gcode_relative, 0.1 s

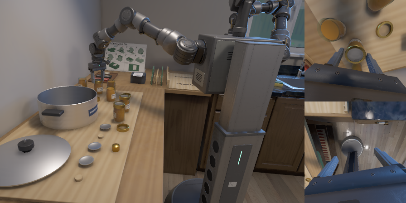R 353 -160 336, 0 0 -100, 0 -100 0, 110. L 459 704 107, 0 -1 -100, -67 74 0, 68. Base. Camera -896 619 508, 91 -20 -37, -19 -98 7

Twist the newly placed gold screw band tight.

T2 G91 G1 X-0.5 Y-0.8 Z7.8 A0.0 B0.0 C9.0 S65.1
